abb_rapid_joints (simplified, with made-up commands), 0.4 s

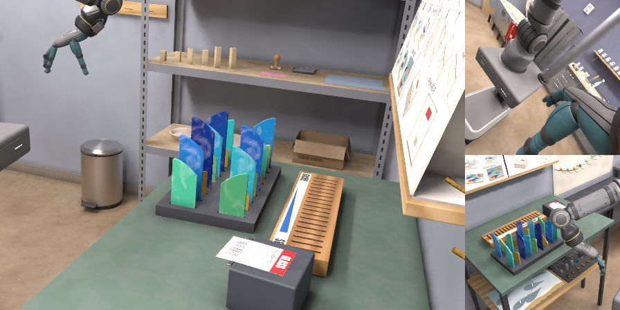R joints 3 20 51 95 8 101 -139, 262 228 233, 1 0 -100, -99 -16 -1, 81, tips 13 -10 103, 18 89 104, 3 90 105. Torso joints 582. Base. Camera 789 -1049 498, -5 94 -34, 99 8 8
MoveAbsJ [3.0,19.8,51.4,95.2,8.3,100.5,-139.0], v10, fine, tool0;
g_MoveTo 80.6;
Set_thumb [12.6,-10.4,103.3];
Set_index [17.8,89.0,104.3];
Set_middle [3.4,89.6,105.3];
Set_torso [582.4];
Set_base [0.0,0.0,0.0];

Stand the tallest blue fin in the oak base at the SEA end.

MoveAbsJ [3.1,20.0,51.4,95.1,8.2,100.6,-139.1], v300, fine, tool0;
Set_base [63.9,-21.1,-2.3];
